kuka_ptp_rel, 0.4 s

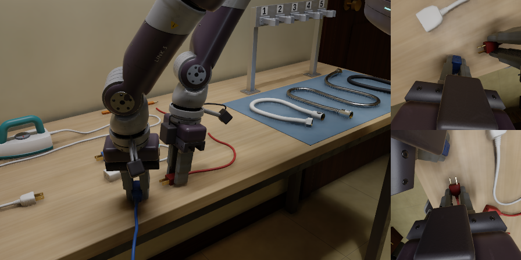R joints -29 80 26 43 6 21 -18, 503 61 796, 13 12 -98, 66 -75 0, 23. L joints -2 93 5 46 18 35 -90, 566 135 798, 3 -17 -98, -98 -21 1, 20. Torso joints 859. Camera 350 728 1224, 15 -89 -43, -99 -17 -1

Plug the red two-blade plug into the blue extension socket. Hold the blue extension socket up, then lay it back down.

R: PTP_REL {A1 -0.07, A2 -5.23, A3 2.24, A4 3.71, A5 0.10, A6 -1.12, A7 -0.83}
R: GRIP(0.0)
L: PTP_REL {A1 0.06, A2 -1.45, A3 0.51, A4 1.24, A5 0.14, A6 -0.29, A7 -0.23}
L: GRIP(0.0)
